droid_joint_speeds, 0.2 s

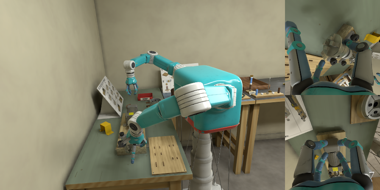R joints 95 84 -82 114 -72 87 110, 406 -335 200, -1 0 -100, -49 87 1, 38, tips 0 -26 123, 26 0 123, 0 26 123, -26 0 123. L joints 101 64 -113 109 -60 31 32, 466 169 87, 12 -49 -86, 97 -13 21, 72, tips 0 47 124, 95 0 110, 0 -39 123, -97 0 108. Torso joints 459. Base. Camera 501 958 634, -12 -93 -33, -98 16 -8

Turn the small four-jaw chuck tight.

[-0.02, -0.03, -0.01, -0.06, 0.00, 0.00, -0.04, 0.70, 0.000, 0.000, 0.000, 0.000, 0.000, 0.000, 0.000, 0.000, 0.000, 0.000, 0.000, 0.000, -0.19, -0.28, 0.42, -0.78, 0.43, 0.50, -0.45, 0.50, 0.000, -0.009, -0.001, 0.000, 0.000, 0.000, 0.000, 0.000, 0.000, 0.000, 0.000, 0.000, 0.000, 0.000, 0.000, 0.00]
